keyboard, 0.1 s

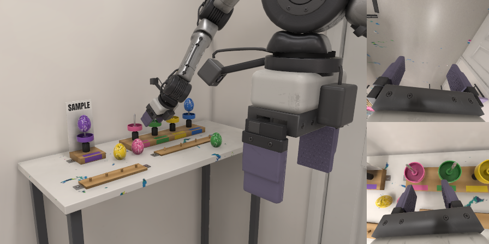R -113 292 1167, -54 71 45, 63 0 77, 57. L 113 135 321, -1 100 0, 73 1 69, 94. Base. Camera 396, 0 25 97, 100 0 0

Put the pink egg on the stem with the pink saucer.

R> a12 f1 s17 q1
